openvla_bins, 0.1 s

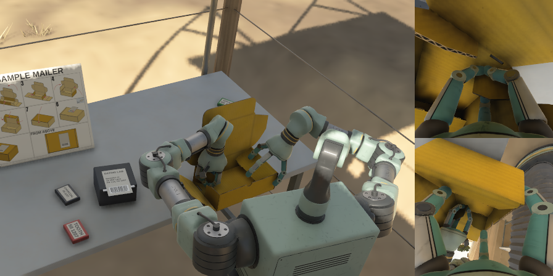R 175 110 1864, -58 70 41, 30 65 -70, 128, tips 0 -71 147, 62 36 147, -63 36 146. L 4 155 1869, -13 76 64, -98 -1 -19, 0, tips 0 6 146, 4 -2 145, -10 -2 145. Base. Camera 1291, 12 -78 -62

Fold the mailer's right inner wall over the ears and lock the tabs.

134 130 128 136 117 115 238 128 128 128 128 128 128 128 128 128 128 128 128 128 128 128 37 128 128 128 128 128 128 128 128 128 128 128 128
